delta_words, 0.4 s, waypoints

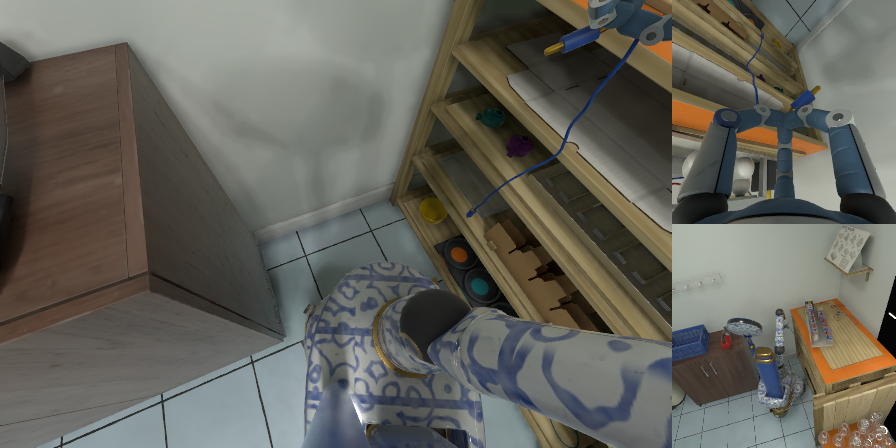R 257 134 274, 8 93 36, -58 -25 77, 0, tips 0 -6 134, 5 4 133, -7 5 135. Base. Head 3 63. Camera 1046, 0 89 45, 100 0 0

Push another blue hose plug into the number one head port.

R right 8 up 13 near 7 tipaway 1 cw 1 tipright 1 open 1t500509493i491494492m511492491 B500500500
